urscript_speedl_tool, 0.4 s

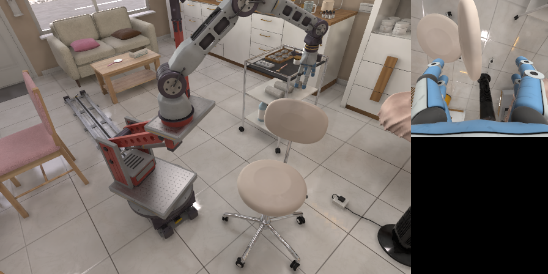R 467 590 1141, 0 100 1, 56 -1 83, 126, tips 18 -73 147, 18 74 147, -18 74 147, -18 -74 147. Base. Camera 1594, -4 63 77, 100 7 0

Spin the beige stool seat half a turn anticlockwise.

speedl(in_tool([-0.001, -0.001, -0.004, 0.00, 0.00, 0.00]), a=5)
rq_move(0)
set_thumb([0.000, 0.000, 0.000])
set_index([0.000, 0.000, 0.000])
set_middle([0.000, 0.000, 0.000])
set_ring([0.000, 0.000, 0.000])
set_base([0.000, 0.000, 0.000])
